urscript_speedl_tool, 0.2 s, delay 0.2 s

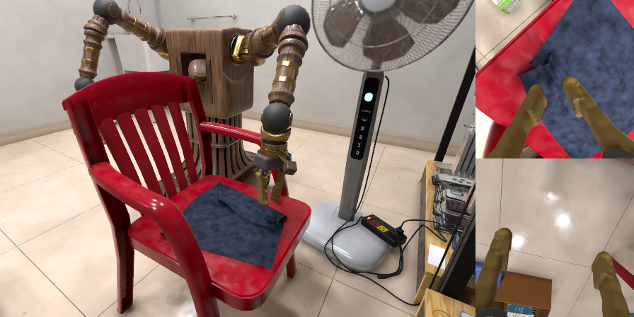R -577 374 1001, 0 100 0, 83 0 -56, 100. L 83 377 569, -4 99 -11, -82 -10 -56, 24. Camera 826, 0 42 91, 100 0 0

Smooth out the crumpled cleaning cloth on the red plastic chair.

speedl(in_tool([0.000, 0.000, 0.000, 0.00, 0.00, 0.00]), a=5) # right
rq_move(0) # right
speedl(in_tool([0.002, -0.064, 0.028, 0.07, -0.08, 0.57]), a=5) # left
rq_move(194) # left
